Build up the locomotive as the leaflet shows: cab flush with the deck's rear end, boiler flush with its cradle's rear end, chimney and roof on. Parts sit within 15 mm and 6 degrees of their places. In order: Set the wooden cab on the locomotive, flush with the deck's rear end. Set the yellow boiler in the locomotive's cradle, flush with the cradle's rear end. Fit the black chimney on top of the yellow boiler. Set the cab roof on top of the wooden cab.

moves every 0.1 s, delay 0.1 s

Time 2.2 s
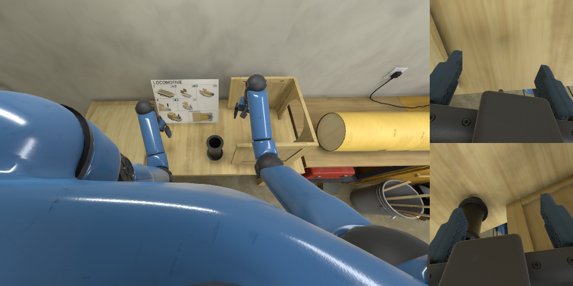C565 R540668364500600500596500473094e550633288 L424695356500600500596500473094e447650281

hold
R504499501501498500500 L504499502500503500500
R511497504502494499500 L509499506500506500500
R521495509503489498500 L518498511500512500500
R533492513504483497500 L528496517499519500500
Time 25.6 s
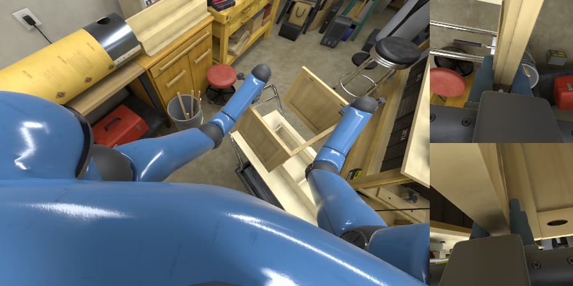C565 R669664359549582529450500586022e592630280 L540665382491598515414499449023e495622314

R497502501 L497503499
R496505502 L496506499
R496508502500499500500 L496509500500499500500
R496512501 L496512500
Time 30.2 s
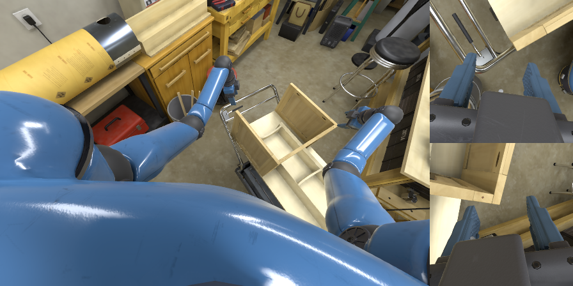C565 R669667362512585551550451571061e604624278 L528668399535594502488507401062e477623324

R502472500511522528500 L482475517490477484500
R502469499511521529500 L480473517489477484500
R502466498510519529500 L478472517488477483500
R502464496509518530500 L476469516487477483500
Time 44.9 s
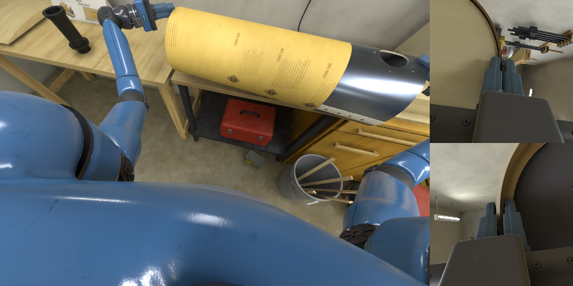C565 R653579357444500583499600499011e624610273 L462578429593502536501400501006e430607338

B453539481
B452540481
B450541481
B450542480
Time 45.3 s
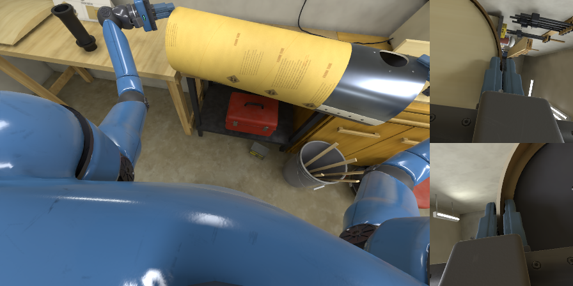C565 R653579357444500583499600499011e625610274 L462578429593501536501400501006e431607338

B449542479
B449542480
B450542480
B451541480
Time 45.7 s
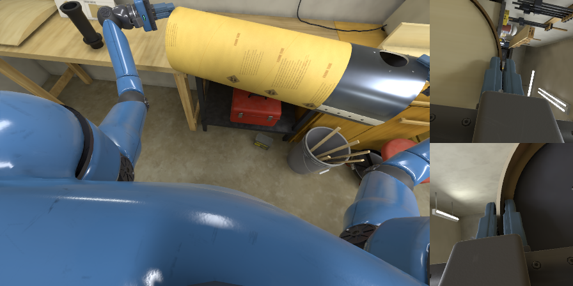C565 R653579357444500583499600499011e625610274 L462578429593501536501400501006e431607338

B451540480
B452539481
R497493498 B454538482
B456536483
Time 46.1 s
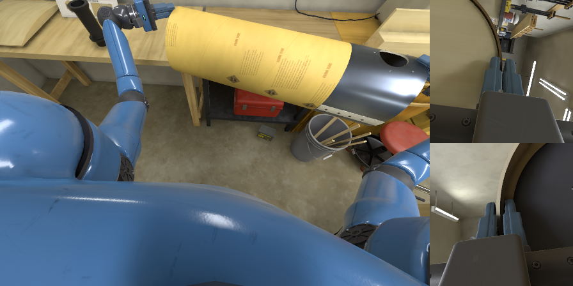C565 R653579357444500583499600499011e625610274 L462578429593501536501400501006e431607338

B458534484
B461532484
B463531485
B466528486
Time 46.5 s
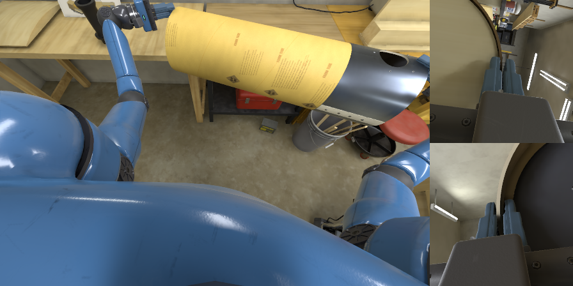C565 R653579357444500583499600499011e624610273 L462578429593501536501400501006e431607338

B469525488
B473522490
B476519491
B480516492
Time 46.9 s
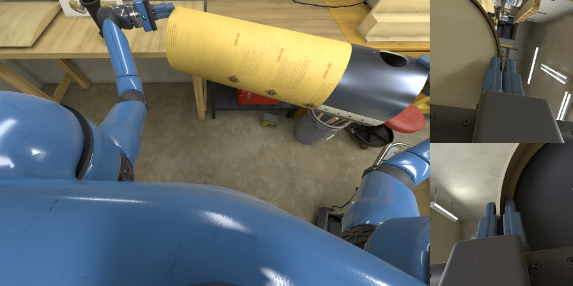C565 R653579357444500583499600499011e624610272 L462578429593501536501400501006e430607338

B483513493
B487510495
B491507497
B496504498
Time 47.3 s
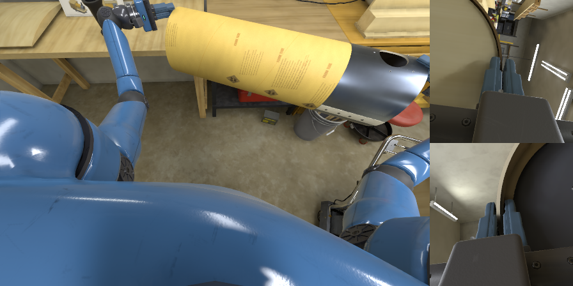C565 R653579357444500583499600499011e623610271 L462578429593501536501400501006e430607337

hold
hold
hold
hold
